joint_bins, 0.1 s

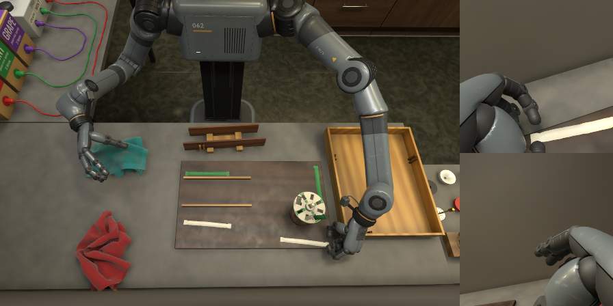R joints -8 28 26 128 78 -58 25, 524 -311 188, 36 81 -47, 92 -23 32, 96, tips 17 -13 122, 29 106 123, 6 107 125, -18 107 121. L joints 80 57 -129 45 10 36 143, 737 357 35, -4 -44 -90, -100 -6 8, 9, tips 17 -28 108, 26 -64 110, 6 -44 75, -13 -40 67. Torso joints 566. Base. Camera 843 26 945, -41 1 -91, -1 100 2

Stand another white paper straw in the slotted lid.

128 128 128 128 128 128 128 255 128 128 128 128 128 128 128 128 128 128 128 128 126 126 129 127 129 126 128 24 128 128 128 128 128 128 128 128 128 128 128 128 128 128 128 128
